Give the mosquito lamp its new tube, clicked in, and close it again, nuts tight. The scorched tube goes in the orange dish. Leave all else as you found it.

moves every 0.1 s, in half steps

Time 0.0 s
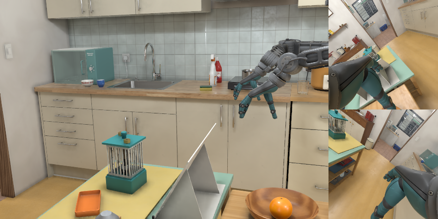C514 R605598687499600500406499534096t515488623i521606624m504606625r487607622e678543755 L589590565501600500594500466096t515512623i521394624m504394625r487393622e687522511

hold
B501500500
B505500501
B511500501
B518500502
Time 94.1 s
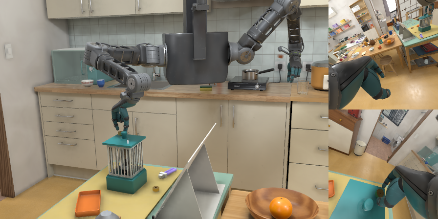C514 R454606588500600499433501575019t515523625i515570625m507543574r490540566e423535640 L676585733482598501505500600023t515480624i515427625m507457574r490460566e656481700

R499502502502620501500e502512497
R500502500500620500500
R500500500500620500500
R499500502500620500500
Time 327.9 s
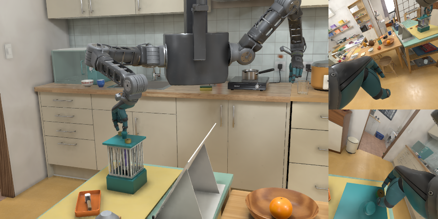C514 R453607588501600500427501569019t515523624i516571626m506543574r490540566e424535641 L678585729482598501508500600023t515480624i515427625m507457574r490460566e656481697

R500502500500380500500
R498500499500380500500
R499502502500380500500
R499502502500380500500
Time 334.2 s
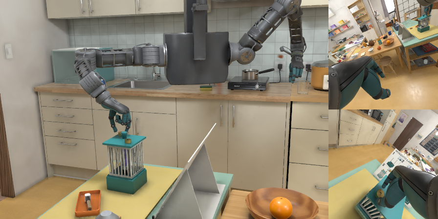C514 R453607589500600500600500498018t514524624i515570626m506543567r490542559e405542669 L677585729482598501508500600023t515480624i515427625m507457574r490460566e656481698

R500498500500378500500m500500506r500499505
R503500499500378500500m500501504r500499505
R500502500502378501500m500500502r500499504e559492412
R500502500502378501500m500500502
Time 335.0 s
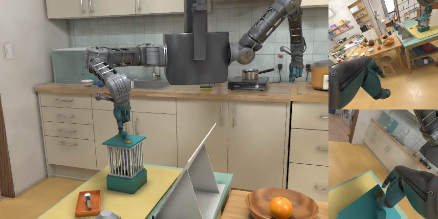C514 R453607589501600500486500599018t515524624i515570626m507543574r490540566e424538640 L678585729482598501508500600023t515480624i515427625m507457574r490460566e656480698

R498502499499378502500
R497502501499380502500
R499500502500380500500
R500502500500380500500e470482536
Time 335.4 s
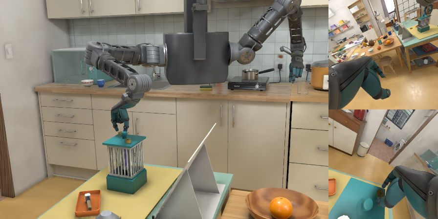C514 R453607589500600500415500553018t515524624i515570626m507544574r490540566e423533642 L678585729482598501508500600023t515480624i515427625m507457574r490460566e656480698

R500502500500378500500
R498502499500378500500
R499500502501380498500
R499502502499380497500
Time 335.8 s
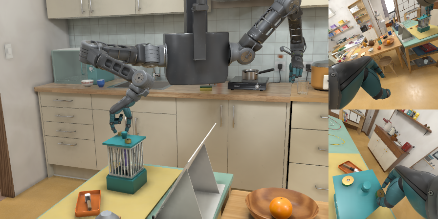C514 R453607588500600501405500470018t515524624i515570626m507544574r490540566e413533654 L678585729482598501508500600023t515480624i515427625m507457574r490460566e656481698

R500506500499380497500
R500508500499382497500
R498510499499388497500
R497510501498402499500
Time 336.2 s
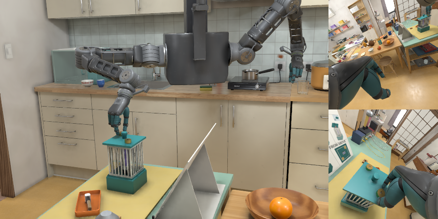C514 R454608589500600501458501409018t515524624i515570626m507544574r490540566e403541676 L677585729482598501508500600023t515480624i515427625m507457574r490460566e656481698

R496506500497440498500
hold
hold
hold
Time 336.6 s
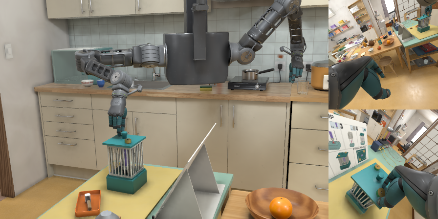C514 R453609589500600500484500401018t515524624i515570626m507544574r490540566e401544683 L677585729482598501508500600023t515480624i515427625m507457574r490460566e656481698

R500502500
hold
Rt500505500i500494500
R501504498
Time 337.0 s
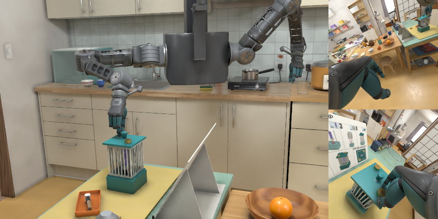C514 R453609589500600500483500401017t515524624i515569626m507544574r490540566e401544683 L677585729482598501508500600023t515480624i515427625m507457574r490460566e656481698

R503506499502500501500i500493500
Rt500499500i500493500
Rt500501500i500496499
Rt501507498i501493497m500500499r500500499
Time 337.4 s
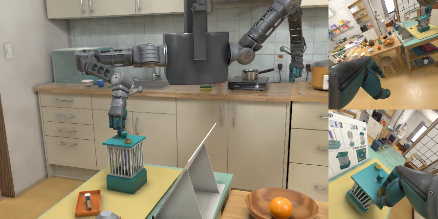C514 R454610588500600500483500401013t514526625i515563626m507544574r490540566e401544682 L677585729482598501508500600023t515480624i515427625m507457574r490460566e656481698

R501502503500510500500t502513497i502489496m500500497r500500497
R501502503500546500500t502514496i502487496
R500502500500582500500m500500497r500500497e518484427
R500502500501606503500t501511497i502486496m500500497r500500497
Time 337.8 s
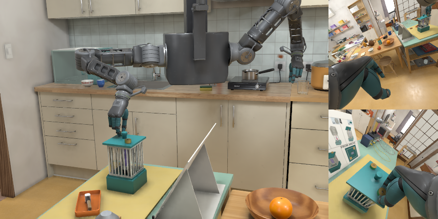C514 R453610589501600500456501410010t515528624i515563625m507544571r490540563e403542676 L677585729482598501508500600023t515480624i515427625m507457574r490460566e656481698

R500500500501618503500m500500497
R502500501501622503500t502512497i502487496m500500497r500500497
R502500501501622503500
R502500501501622503500m500500497r500501497e560488410
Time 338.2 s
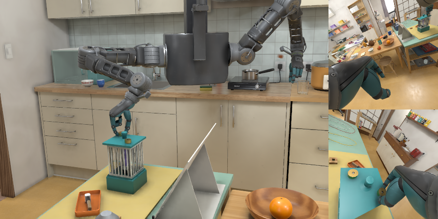C514 R453610589501600500404501473011t514528624i515563625m507544568r490541559e413539654 L677585729482598501508500600023t515480624i515427625m507457574r490460566e656481697

R502500501501622503500
R502500501502622501500m500500497r500501498e553488438
R502500501502622501500e545488452
R503500499502624501500m500501498r500501499
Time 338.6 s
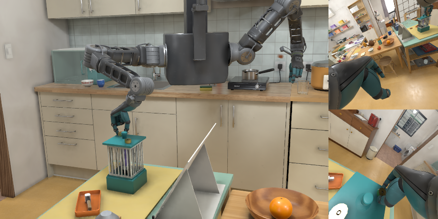C514 R453610589500600500417500556011t515528624i515563625m507544564r490542557e423537642 L677585729482598501508500600023t515480624i515427625m507457574r490460566e656481698

R503500499502624501500
R503500499500622500500
R502500501500620500500e490512508
R500500500500622500500
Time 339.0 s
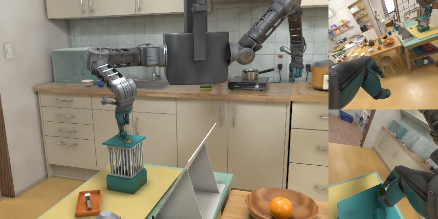C514 R453610589500600500489500599011t515528624i515563625m507545563r490542556e424540640 L677585729482598501508500600023t515480624i515427625m507457574r490460566e656481698

R501500498500622500500
R500500500500620500500
R500500500500620500500
R500500500502622501500
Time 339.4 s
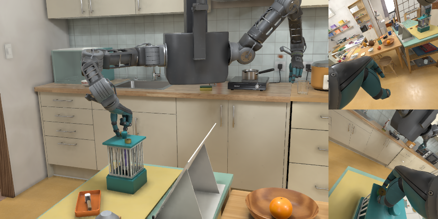C514 R454610589500600500569500573011t515528624i515563625m507545563r490542556e416542650 L677585729482598501508500600023t515480624i515427625m507457574r490460566e656480698

R500500500500622500500
R500500500500620500500
R499500502500620500500
R499500502500614500500
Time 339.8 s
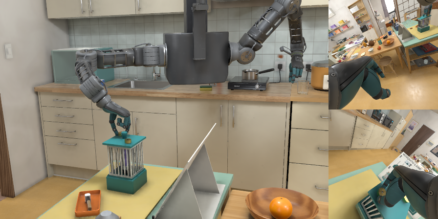C514 R454610589499600501600501495011t515528624i515563625m507545563r490542556e405543668 L677585729482598501508500600023t515480624i515427625m507457574r490460566e656480698

R499500502499604502500
R500500500497582501500
R500500500497546501500
hold
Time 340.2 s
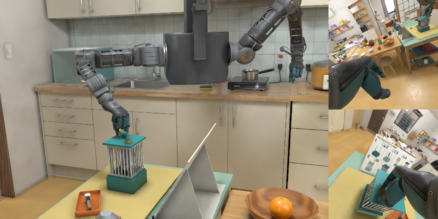C514 R454610589500600501581500441011t514528624i515563625m507545563r490542556e401544682 L677585729482598501508500600023t515480624i515427625m507457574r490460566e656480698

hold
hold
R499498502500500500500t501507499i501492498
R499496502t500501500i500499500
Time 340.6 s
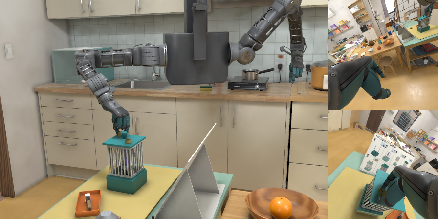C514 R454610589500600500580500440012t515528624i515564626m507545563r490542556e401544682 L678585729482598501508500600023t515480624i515427625m507457574r490460566e656480698

R498490499t500498500i500502500
R498484499500494500500t500496500i500503500
R498484499500462500500t500496500i500503500
R500488500500428500500t500498500
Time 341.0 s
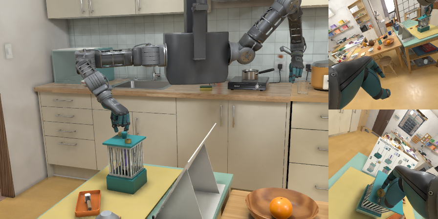C514 R453608589500600500589501455017t514524624i515567626m507545563r490542556e402544681 L677585729482598501508500600023t515480624i515427625m507457574r490460566e656480698

R501492498500404500500i500503500m500499504r500499504
R501494498501394498500m500500506r500499505e531488409 Le500502500
R503496499501388498500m499500506r500499505
R501496498500386500500m499500503r500499505
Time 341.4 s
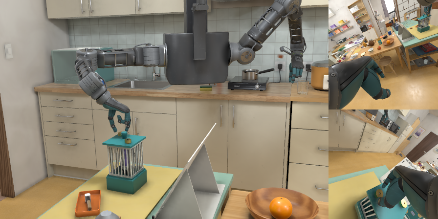C514 R453606589500600500596500529019t514524624i515570626m506545569r490541562e407542664 L677585729482598501508500600023t515480624i515427625m507457574r490460566e656481698

R500502500500384500500m500500502r500499504
R500504500500384500500t501499500m500500502r500499503
R500502500502386501500m500500502r500500502e553492429
R500502500502386501500m500500502
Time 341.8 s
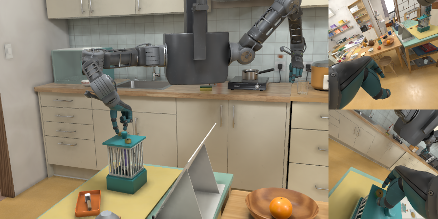C514 R453607589501600500545500589019t515523624i515570626m506544571r490540566e418542647 L677585729482598501508500600023t515480624i515427625m507457574r490460566e656481698

R500502500501386503500m500500502
R499504502499386502500m500500502e532482466
R499502502499386502500e525466478
R498502499499386502500m500500501
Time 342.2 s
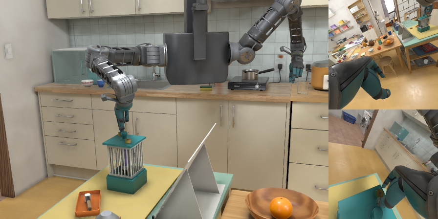C514 R453607589501600500466500594019t515523624i515570626m506544573r490541566e424537640 L678585729482598501508500600023t515480624i515427625m507457574r490460566e656480698

R498502499500386500500
R499500502500386500500
R497504501500386500500m500500501e480482523
R498506499500386500500
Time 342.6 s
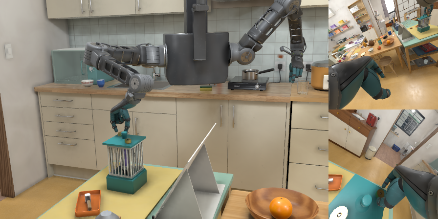C514 R453607588500600500408500540019t515523624i515570626m506544574r490541566e422534643 L678585729482598501508500600023t515480624i515427625m507457574r490460566e656481697

R500508500500386500500
R499514502500388500500
R499510502500416500500
R500504500500458500500
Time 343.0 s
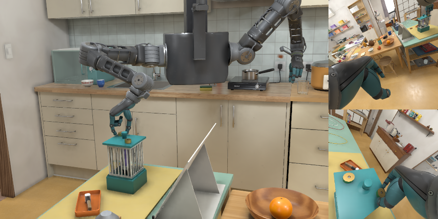C514 R453609589499600501404500473019t515523624i515570626m506544574r490541566e414534652 L677585729482598501508500600023t515480624i515427625m507457574r490460566e656481698

R501500498
hold
hold
hold
Ri500497499
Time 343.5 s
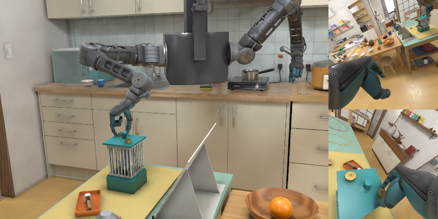C514 R453609589500600500404500472019t515523624i515570626m506544574r490541566e414534653 L677585729482598501508500600023t515480624i515427625m507457574r490460566e656481698

R500504500t500504500i500493499
R502506501498500499500i500494500
Rt500504500
Rt500503500
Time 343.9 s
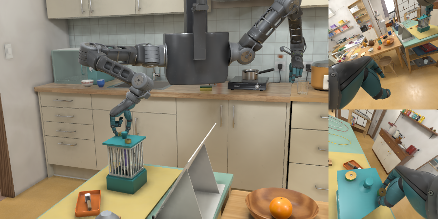C514 R453610589500600500404500472013t515527624i515565626m506544574r490541566e414535654 L677585729482598501508500600023t515480624i515427625m507457574r490460566e656481698

Rt500503500i500500499
R502502501500506500500t500502500i501495499
R499502502500542500500t501509498i502488497m500500498r500500498
R500500500500580500500t501516495i503481494m500500497r500500497
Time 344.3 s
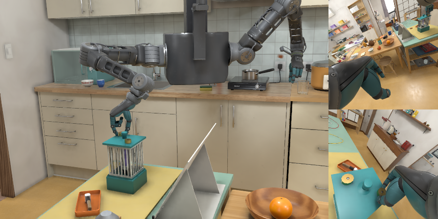C514 R453610589500600500400500491011t515528624i516563625m506544573r490541565e415535652 L677585729482598501508500600023t515480624i515427625m507457574r490460566e656481698

R503500499500600500500t502519494i503480493m500500497
R502500501500604500500t502520494m500500497r500500497
R502500501502604501500t503519494i502480493m500500497r500500497
R502500501503604499500t504519494m500500497e530498469
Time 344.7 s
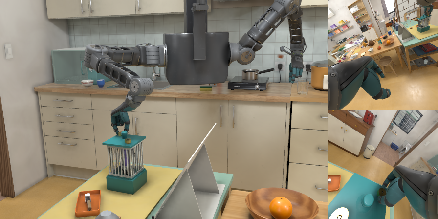C514 R453610589500600500420500560010t514529624i516563625m507544569r490541561e422537642 L677585729482598501508500600023t515480624i515427625m507457574r490460566e656481698

R502500501500604500500m500500497r500500497
R503498502500606500500e511498490
R503500502500606500500t505519494m500500497r500501497
R503498499500598500500
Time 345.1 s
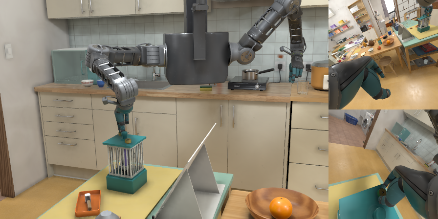C514 R453610589500600500482500598010t511528624i515563625m507544566r490541558e425537640 L677585729482598501508500600023t515480624i515427625m507457574r490460566e656481698

R503500499500562500500t508519494m500500497r500501498
R503500499501526498500
Rt511520494i503481493m500501498r499501499
hold
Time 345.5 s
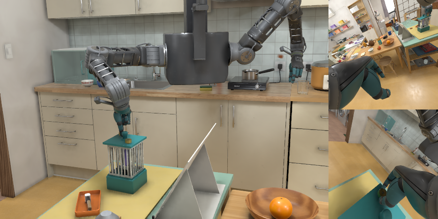C514 R453610589500600501502499600011t510528624i515562625m507545563r489543556e424539641 L677585729482598501508500600023t515480624i515427625m507457574r490460566e656481698

Rt512520494i503482494r500501499
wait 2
R501500498500512500500t512520494
R501500498499524502500
R501500498497522501500t513520494
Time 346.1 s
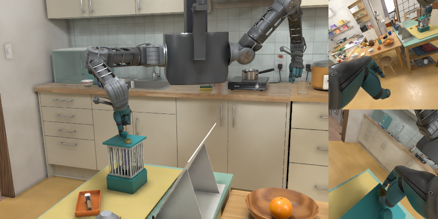C514 R454610589500600501509499600011t511528624i516563626m507545563r490543555e423539641 L677585729482598501508500600023t515480624i515427625m507457574r490460566e656481698

hold
hold
R500498496500500500500t514520494
hold
